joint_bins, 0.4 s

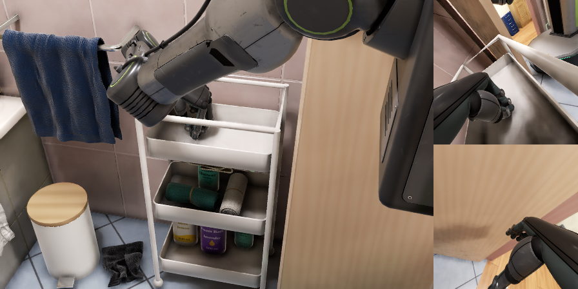R joints -7 41 134 30 -83 26, 447 -407 678, 0 0 -100, 100 0 0, 114, tips 18 -13 147, 25 124 148, 5 125 149, -15 125 145, -33 123 122. L joints 19 46 52 83 -93 -110, 508 571 538, 1 -7 -100, -7 100 -7, 0, tips 17 -51 149, 28 -57 149, 7 -60 149, -11 -48 70, -25 -48 63. Torso joints 578. Camera -431 242 1254, 76 22 -61, 28 -96 0

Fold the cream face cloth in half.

128 128 128 128 128 128 255 128 128 128 128 128 128 128 128 128 128 128 128 128 128 128 121 134 143 138 131 134 58 127 152 130 130 107 130 129 108 129 127 129 134 128 129 132 128
